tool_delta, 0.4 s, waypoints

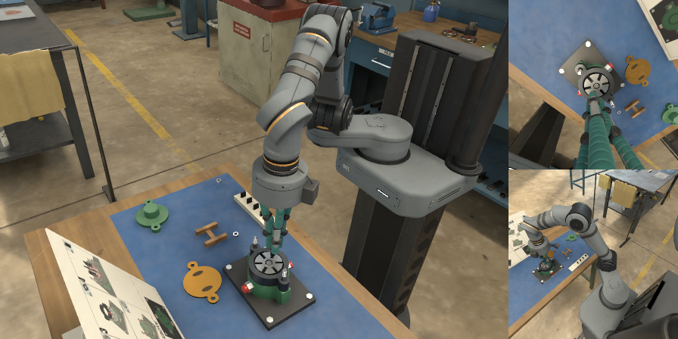R 54 608 577, 0 100 0, -83 0 -56, 7. Base. Camera 1580, 1 59 81, 100 -2 0

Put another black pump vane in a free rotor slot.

R500498503501499499493 B500500500
